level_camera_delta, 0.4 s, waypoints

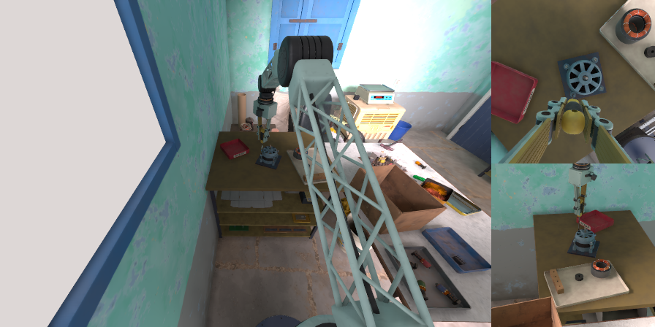R 114 618 970, 0 100 0, 72 0 -70, 29. Base. Camera 837, 0 66 75, 100 0 0

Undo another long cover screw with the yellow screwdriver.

R500496500500493500471 B500500500
